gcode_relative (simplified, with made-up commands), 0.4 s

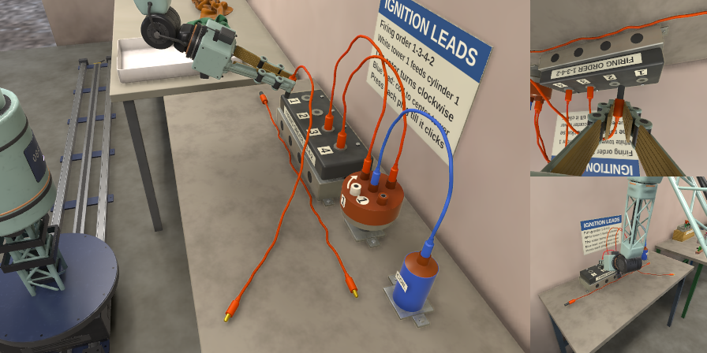R 854 -173 205, 88 -23 -42, 32 93 17, 19. Camera 539 -1132 712, 20 74 -64, 97 -26 0

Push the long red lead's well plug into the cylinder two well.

G91 G1 X54.0 Y-21.4 Z-5.0 A-10.9 B-7.0 C2.9 S0.2
